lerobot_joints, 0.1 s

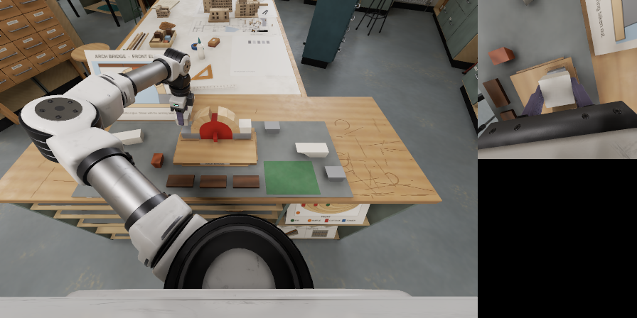R joints -58 105 104 82 83 81 -108, 800 225 133, 1 17 -99, 100 -8 0, 49. Torso joints 634. Base. Head 0 55. Camera 242 0 634, 57 0 -82, 0 -100 0
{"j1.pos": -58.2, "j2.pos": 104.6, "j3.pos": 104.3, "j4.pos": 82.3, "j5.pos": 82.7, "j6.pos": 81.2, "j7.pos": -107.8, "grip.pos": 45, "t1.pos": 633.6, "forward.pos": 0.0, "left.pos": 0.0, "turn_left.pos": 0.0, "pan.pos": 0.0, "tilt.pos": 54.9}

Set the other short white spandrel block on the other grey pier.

{"j1.pos": -57.4, "j2.pos": 102.9, "j3.pos": 106.3, "j4.pos": 81.7, "j5.pos": 84.2, "j6.pos": 79.9, "j7.pos": -111.6, "grip.pos": 37, "t1.pos": 633.7, "forward.pos": 0.0, "left.pos": 0.1, "turn_left.pos": 0.0, "pan.pos": 0.0, "tilt.pos": 54.9}
